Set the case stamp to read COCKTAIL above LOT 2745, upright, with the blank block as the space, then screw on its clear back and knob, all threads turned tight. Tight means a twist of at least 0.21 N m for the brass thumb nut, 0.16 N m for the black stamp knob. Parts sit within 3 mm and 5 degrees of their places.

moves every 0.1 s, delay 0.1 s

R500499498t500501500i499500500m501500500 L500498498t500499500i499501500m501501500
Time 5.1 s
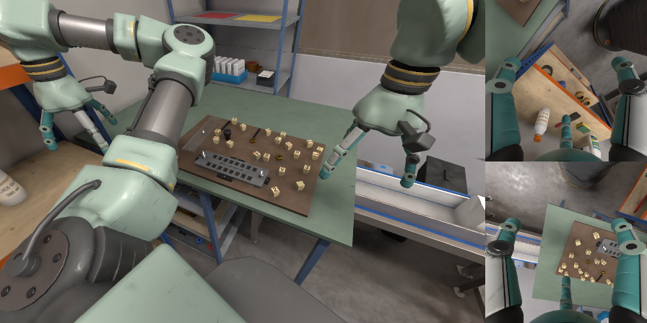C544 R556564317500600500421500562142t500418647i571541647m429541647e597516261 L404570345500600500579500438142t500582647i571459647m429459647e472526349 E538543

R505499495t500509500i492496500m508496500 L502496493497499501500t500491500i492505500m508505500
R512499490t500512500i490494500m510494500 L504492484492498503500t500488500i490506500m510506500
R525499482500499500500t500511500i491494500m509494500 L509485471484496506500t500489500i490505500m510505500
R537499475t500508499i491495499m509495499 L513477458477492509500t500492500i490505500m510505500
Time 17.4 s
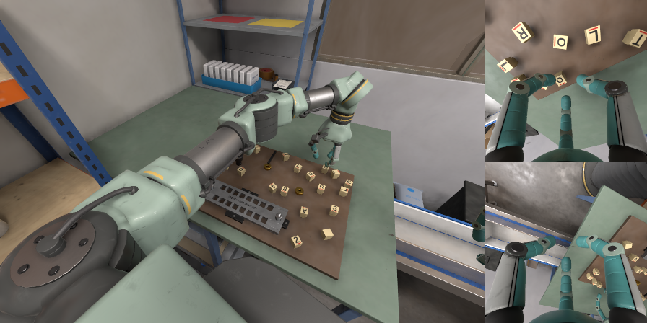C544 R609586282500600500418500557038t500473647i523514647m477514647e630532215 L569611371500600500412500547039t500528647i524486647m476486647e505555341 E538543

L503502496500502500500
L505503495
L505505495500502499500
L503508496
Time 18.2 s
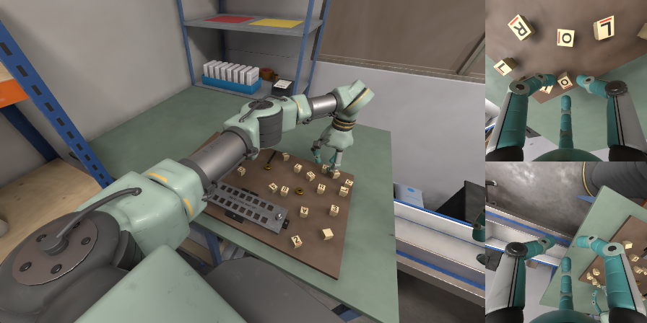C544 R609586282500600500418500557038t500473647i523514647m477514647e630532215 L572618370500600500413501549037t500527647i523487647m477487647e507558340 E538543

L498511499t500495500i495503500m505503500
L498507499t500495500i495503500m505503500
Lt500495500i495503500m505503500
Lt500495500i495503500m506503500
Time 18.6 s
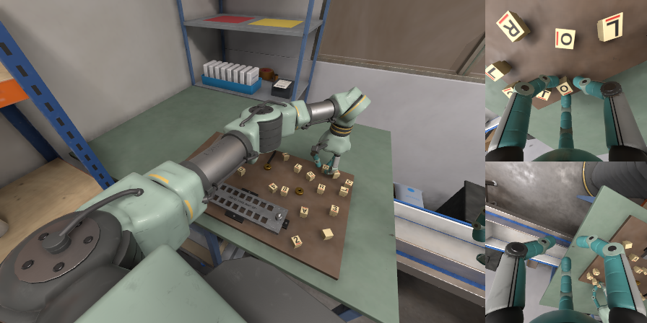C544 R609586282500600500418500557038t500473647i523514647m477514647e630532215 L572621370500600500413501549023t500519647i518491648m482491648e508560339 E538543

Lt500495500i499500499m501500499
Lt500495500
Lt500495500
Lt500499500i498500499m502500499
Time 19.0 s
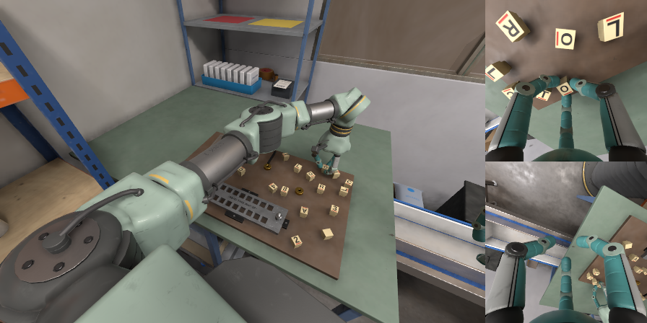C544 R609586282500600500418500557038t500473647i523514647m477514647e630532215 L572621370500600500413501549021t500514647i518490647m482490647e508560339 E538543

Lt500498498i493504497m507504497
hold
Li494503498m506503498
hold
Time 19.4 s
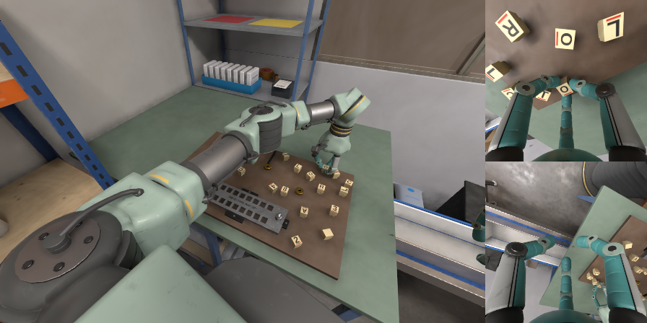C544 R609586282500600500418500557038t500473647i523514647m477514647e630532215 L572621370500600500413501549020t500515646i517491647m483491647e508560339 E538543

hold
hold
L498488499
L496479498501501500500
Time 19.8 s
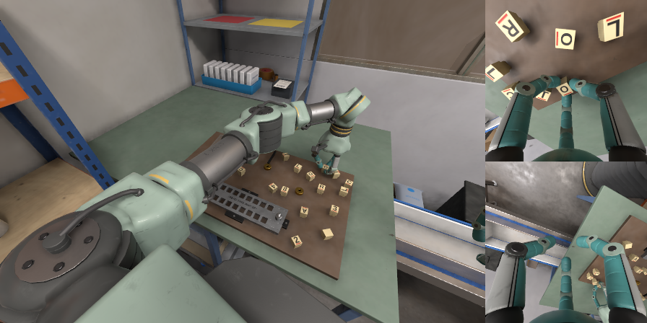C544 R609586282500600500418500557038t500473647i523514647m477514647e630532215 L572620370500600500413501549020t500514646i517491647m483491647e508560339 E538543

L489471496501509500500
L479471493500520500500
L465478490500535500500
L452489486500548500500e448496526
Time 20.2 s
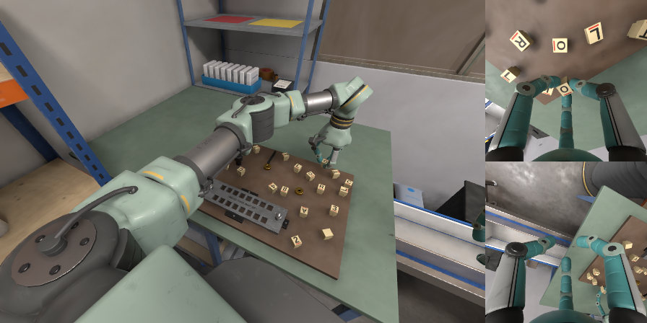C544 R609586282500600500418500557038t500473647i523514647m477514647e630532215 L565611368501600501430500571020t500514646i517491647m483491647e499555345 E538543

L442496483500558501500e438501524
L436500481499565501500e435499521
L435498480499568501500
L434500480500569501500
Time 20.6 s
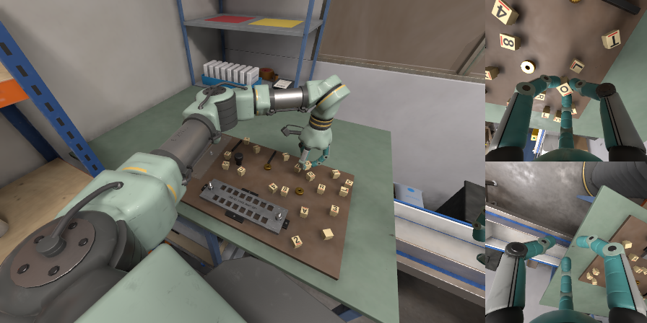C544 R609586282500600500418500557038t500473647i523514647m477514647e630532215 L547611363500600501488499599020t500514646i517491647m483491647e476554353 E538543

L434500479500569501500
L434499480500569501500
L434498480499570501500
L434499480499570501500
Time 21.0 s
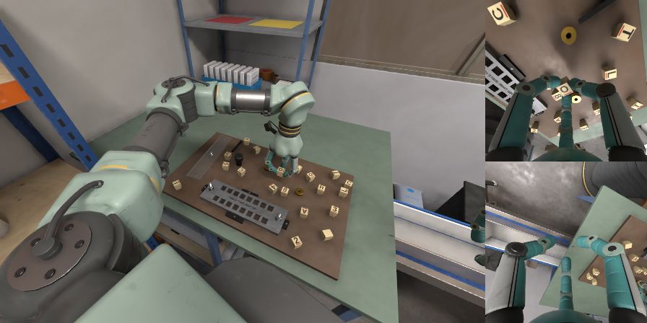C544 R609587282500600500418500557038t500473647i523514647m477514647e630532215 L524612356500600501565499576019t500514646i517491647m483491647e453550354 E538543

L435499480499570501500
L435499480500569501500
L438499480500566501500
L443500482500561501500
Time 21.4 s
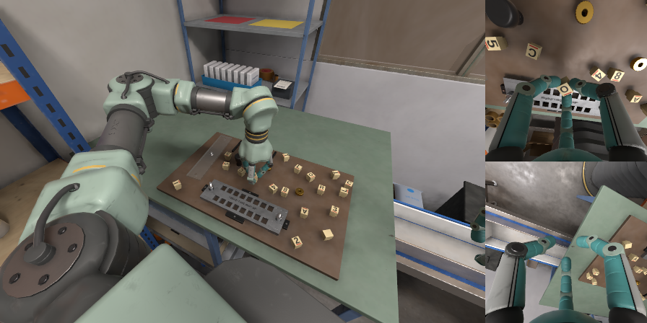C544 R609587282500600500418500557038t500473647i523514647m477514647e631532215 L499612349501600501600500494019t500514646i517491647m483491647e431547350 E538543

L454505485500550501500
L466511489500537501500
L481514493500522501500
L491513496
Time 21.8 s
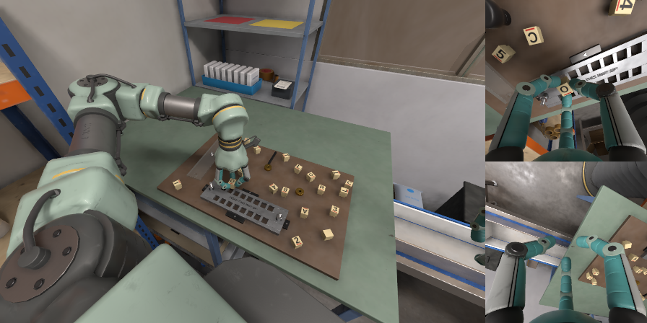C544 R610587282500600500418500557038t500473647i523514647m477514647e631532215 L489616346500600501589500454020t500514646i517491647m483491647e419548346 E538543

L498508498
hold
L500500499
hold
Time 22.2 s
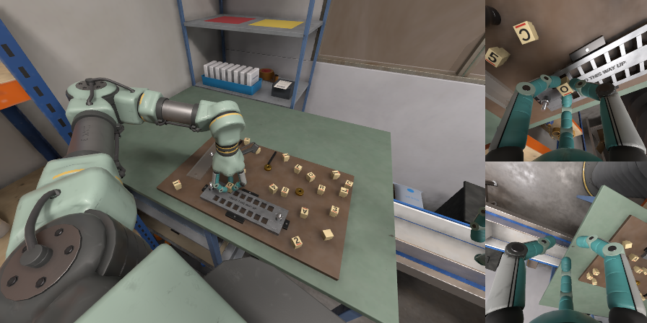C544 R610587282500600500418500557038t500473647i523514647m477514647e631532215 L488617345500600501588501453020t500514646i517491647m483491647e418549346 E538543

hold
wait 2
L502498499
hold
hold
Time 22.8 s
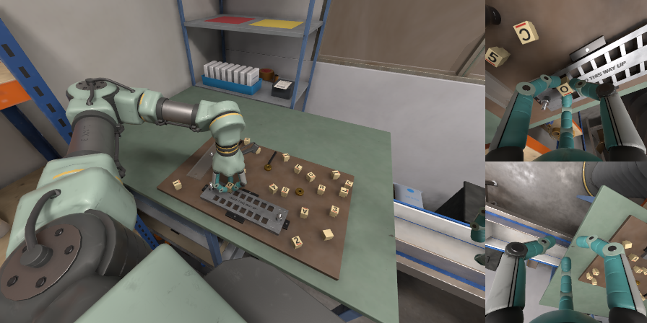C544 R610587282500600500418500557038t500473647i523514647m477514647e631532215 L489617346500600501588501453020t500514646i517491647m483491647e419549346 E538543

hold
hold
L500499499
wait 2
L499498500500501502500
L499498501501501503500
hold
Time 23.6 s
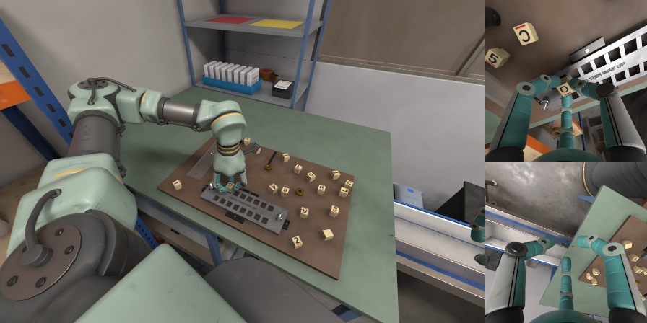C544 R610587282500600500418500557038t500473647i523514647m477514647e631532215 L488617346498600501588502453020t500514646i517491647m483491647e420548346 E538543

L499499500
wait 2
L500499498
hold
Lt500498500i494501498m506501498
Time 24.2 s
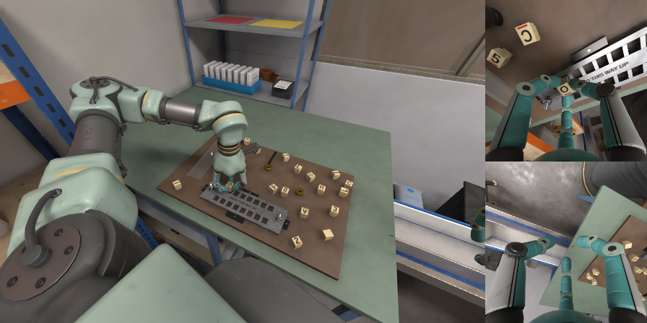C544 R610587282500600500418500557038t500473647i523514647m477514647e631532215 L488618346497600502588503453020t500514646i517491647m483491647e420548346 E538543

L500499499
hold
hold
hold
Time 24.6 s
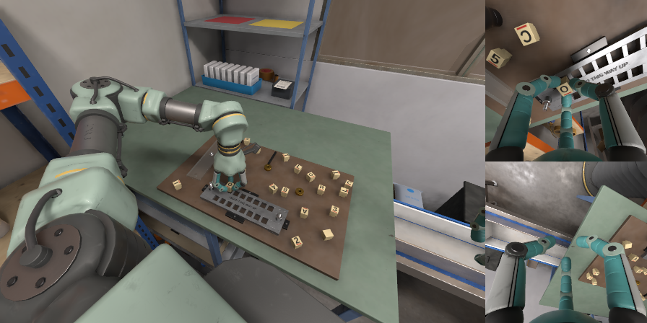C544 R610587282500600500418500557038t500473647i523514647m477514647e631532215 L488618346497600502588503453020t500514647i517491647m483491647e420548346 E538543

L499499499500501500500
L499500499
L499501499
L499502499
L500503499
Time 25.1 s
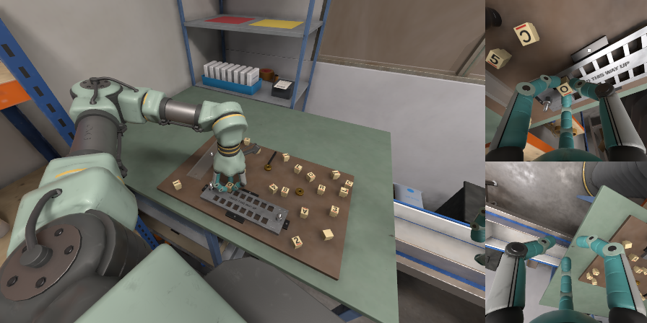C544 R610587282500600500418500557038t500473647i523514647m477514647e631532215 L488618346497600502588503452020t500514647i517491647m483491647e420549346 E538543

L500504499
L500505499
hold
hold
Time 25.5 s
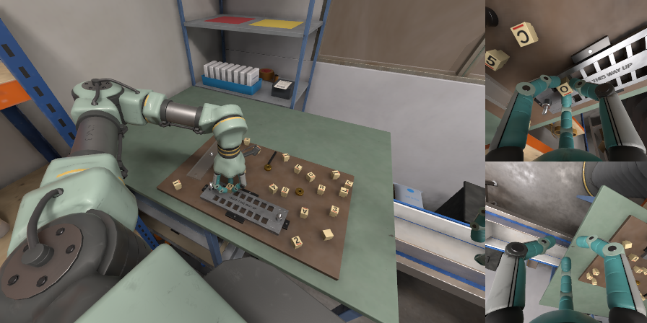C544 R610587282500600500418500557038t500473647i523514647m477514647e631532215 L488620346497600502588503452020t500514647i517491647m483491647e420549346 E538543

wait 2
L500501499
L500503499i495501498m505501498
Lt500499500i498500500m502500500
L499500499t500501500i501500500m499500500
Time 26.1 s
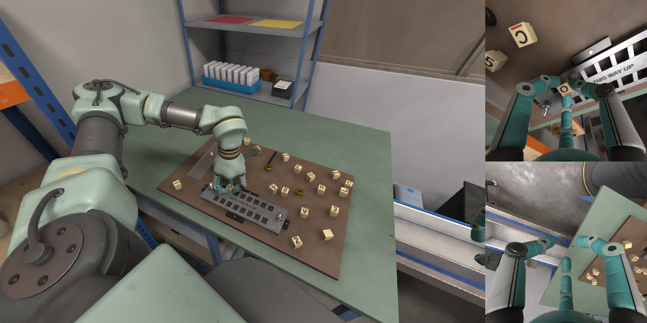C544 R610587282500600500418500557038t500473647i523514647m477514647e631532215 L488621346497600502588503452020t500514647i517491647m483491647e420550347 E538543

L499497499t500503500i502499500m498499500
L499495499t500504500i503498500m497498500
L500488499t500505500i504497500m496497500
L500481501t500508500i504497500m496497500
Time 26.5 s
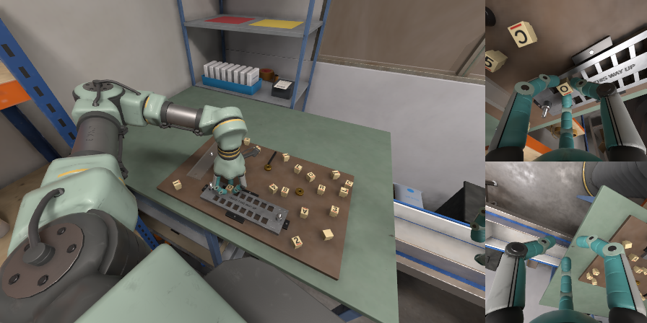C544 R610587282500600500418500557038t500473647i523514647m477514647e631532215 L488621346497600502588503452026t500518647i520489647m480490647e420549346 E538543

L498475512500503500500t500507500i502498500m498498500
L495474527500508499500
L491481550499514499500t500504500i501499500m499499500
L488490566499518498500t500502500
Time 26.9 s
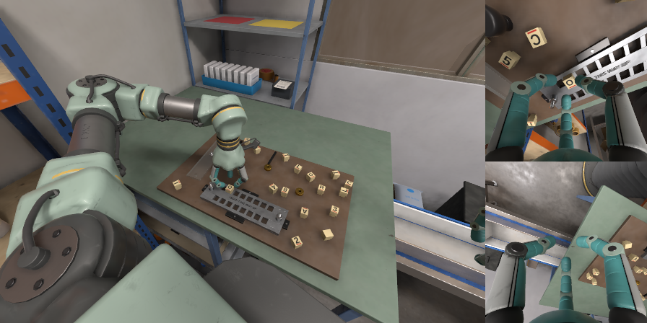C544 R610587282500600500418500557038t500473647i523514647m477514647e631532215 L487612355498600502584502445036t500526647i522487647m478487647e418546345 E538543

L487497565499518499500
L490500552499514499500
L494504530500509499500
L498507512
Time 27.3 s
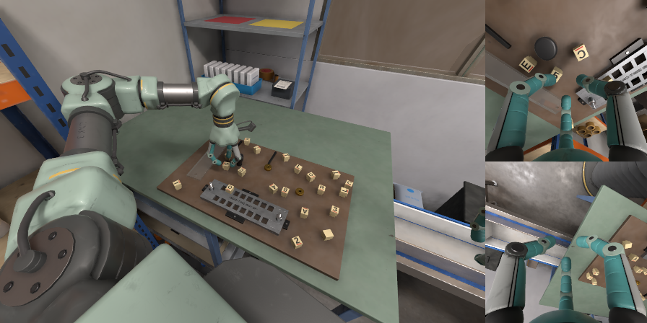C544 R610587282500600500418500557038t500473647i523514647m477514647e631532215 L484612373500600500573500432038t500527647i523487647m477487647e419546345 E538543

L499506501
hold
hold
L500499499
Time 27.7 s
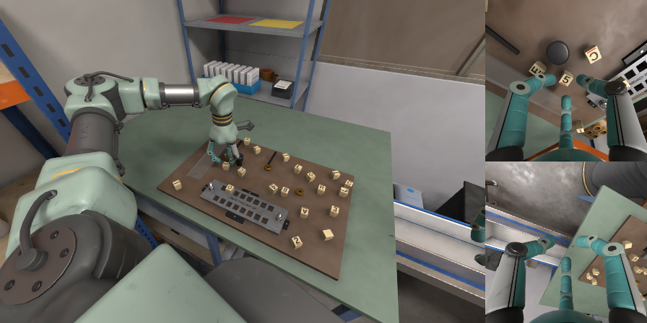C544 R610587282500600500418500557038t500473647i523514647m477514647e631532215 L483614375500600500572500430038t500527647i523487647m477487647e419547346 E538543

hold
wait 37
L499502500500501500500
L499506501
L499511501
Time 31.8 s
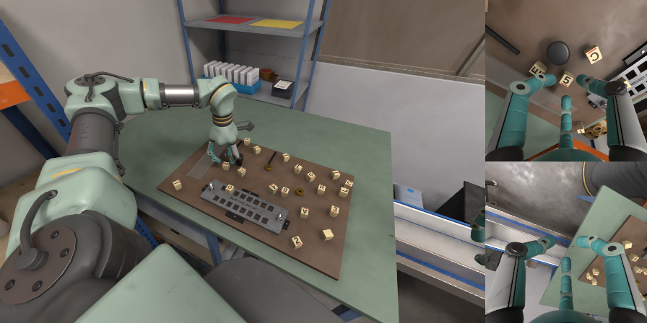C544 R610587282500600500418500557038t500473647i523514647m477514647e631532215 L483615375500600500571500430038t500527647i523487647m477487647e419547346 E538543

L500514500t500495500i495503500m505503500
L500514499t500494500
L500512499t500494500i494503500m506503500
L500507499t500494499i494503499m506503499
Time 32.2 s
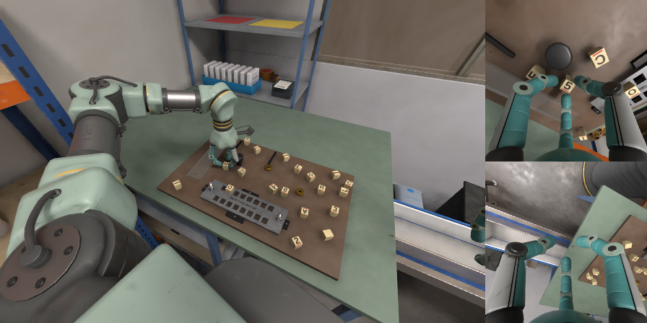C544 R610587282500600500418500557038t500473647i523514647m477514647e631532215 L483621376500600500571500430027t500521647i519489647m481489647e420549346 E538543

L500503499t500494499i494503499m506503499
Lt500500499i495503500m501501500
Lt500501500i496503500m500501499
Li496503500
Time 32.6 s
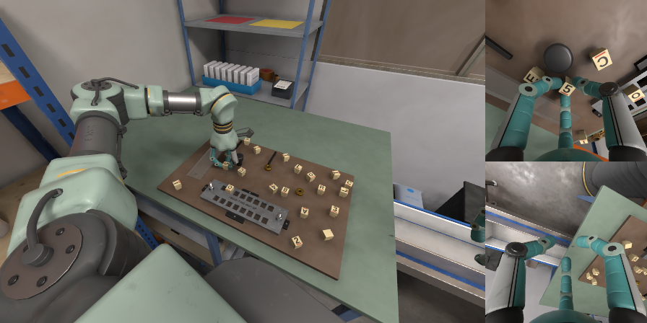C544 R610587282500600500418500557038t500473647i523514647m477514647e631532215 L483622376500600500571500430021t500520646i513492647m483489647e420549346 E538543

Li495503500
Lt500498499i497501498m504503498
Lt500496498i497502497m506504498
Lt500495498i498501498
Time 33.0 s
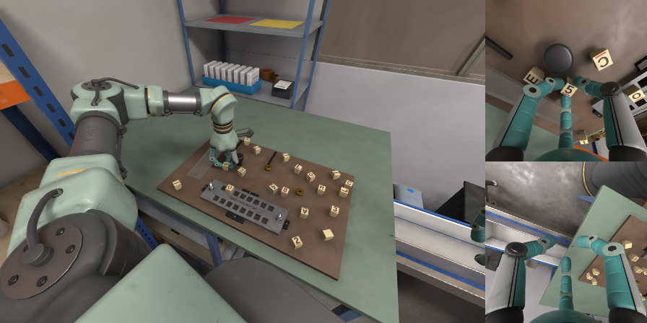C544 R610587282500600500418500557038t500473647i523514647m477514647e631532215 L483622376500600500571500430018t500520646i511494646m484490646e420549346 E538543

hold
hold
Lm504504498
hold
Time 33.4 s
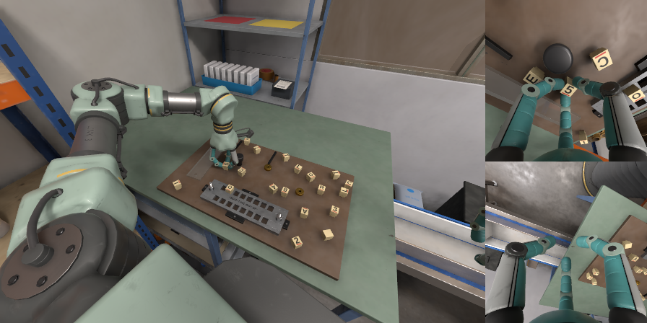C544 R610587282500600500418500557038t500473647i523514647m477514647e631532215 L483622376500600500571500430018t500520646i511494646m484489647e420549346 E538543

hold
L500484498
L501470497500499501500
L505459489500494500500
L511459478500486500500
L519471462499475500500
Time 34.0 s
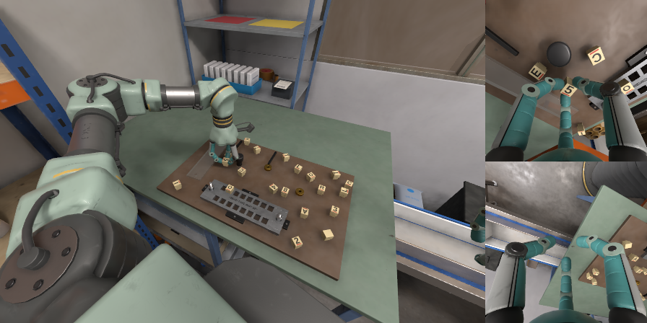C544 R610587282500600500418500557038t500473647i523514647m477514647e631532215 L485611373500600500576500435018t500520646i511494646m484489647e419546345 E538543

L526485449499465500500
L532495439498458500500e520508509
L535498433498454499500e525513511
L536499431498452499500
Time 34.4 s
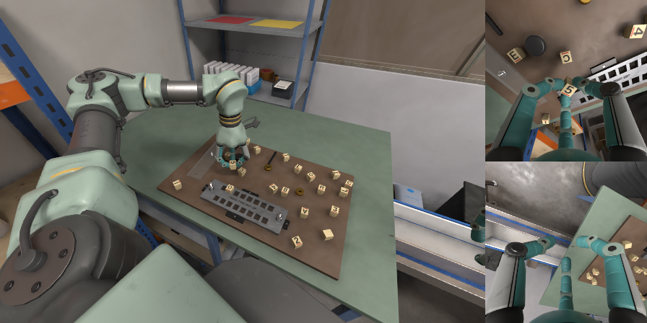C544 R610586282500600500418500557038t500473647i523514647m477514647e631532215 L495607354501600499597499474018t500520646i511494646m484489647e424546348 E538543

L535499431498451499500
L534505433497452500500m504505498
L533512436497454500500
L528519446497462500500
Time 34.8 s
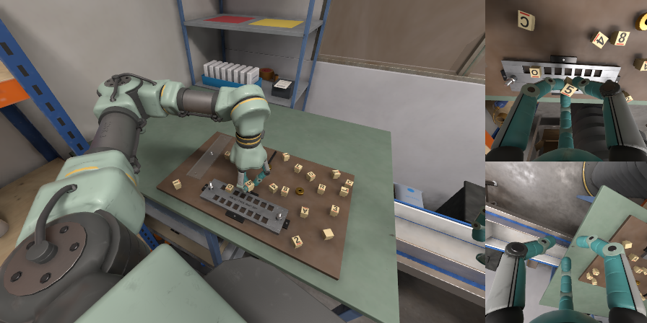C544 R610586282500600500418500557038t500473647i523514647m477514647e630532215 L507608331502600498595499530018t500520646i511494646m484490647e438551353 E538543

L521521457498470500500
L512519474499481499500
L505515486
L501509495
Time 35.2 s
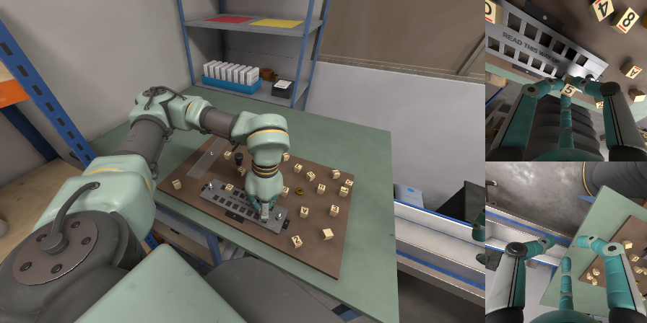C544 R609586282500600500418500557038t500473647i523514647m477514647e630532215 L512615320503600497584499555018t500520646i511494646m484490647e448558354 E538543

L499504498
hold
hold
hold
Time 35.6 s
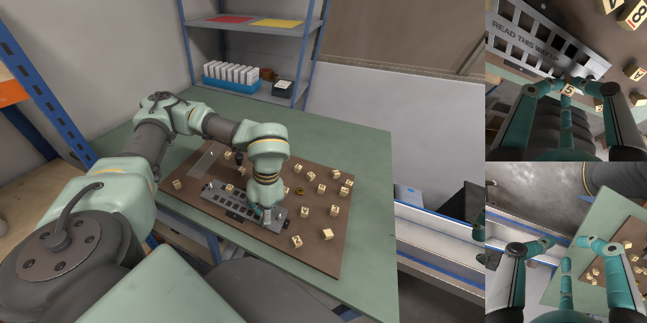C544 R609586282500600500418500557038t500473647i523514647m477514647e630532215 L512617320503600497583499555018t500520646i511494646m484490647e448559354 E538543

hold
Li499501500m504505498
hold
hold
L500499499
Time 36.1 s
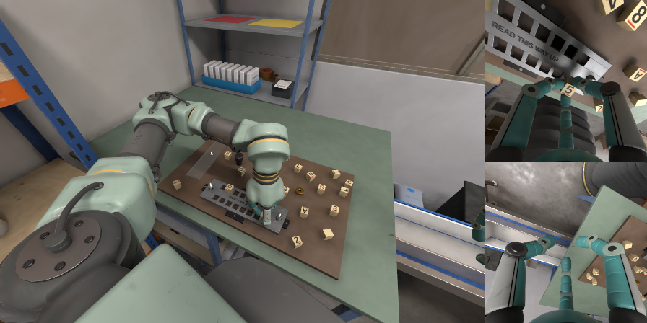C544 R609586282500600500418500557038t500473647i523514647m477514647e630532215 L512617320503600497583499555019t500520646i511494647m484490647e448559354 E538543

L500499500499501501500
L501501500
L500502499
L500503499
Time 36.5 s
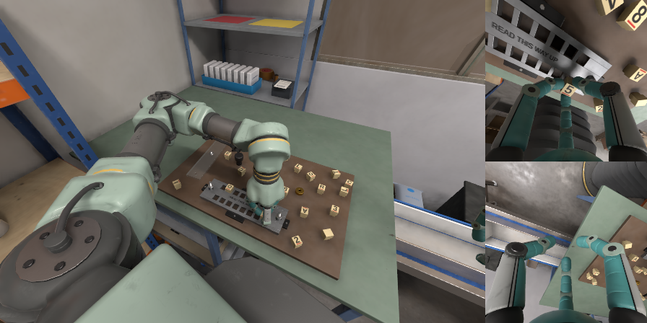C544 R609586282500600500418500557038t500473647i523514647m477514647e630532215 L513617320502600496584500554019t500520646i511494647m484490647e449560354 E538543

L499504499
L499505499
L499505499
L499503499
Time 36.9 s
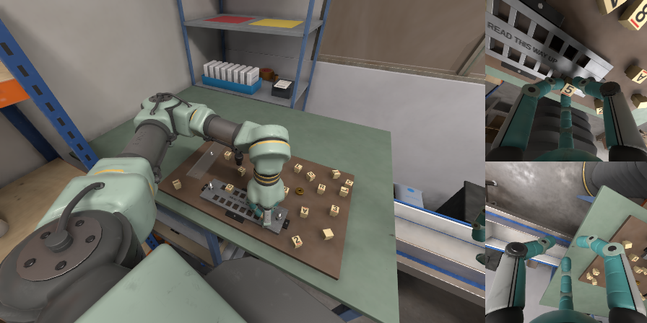C544 R609586282500600500418500557038t500473647i523514647m477514647e630532215 L513619320502600496584500554019t500520646i511494647m484490647e449561354 E538543

hold
hold
hold
L500501499
L500503499t500497499m503504498
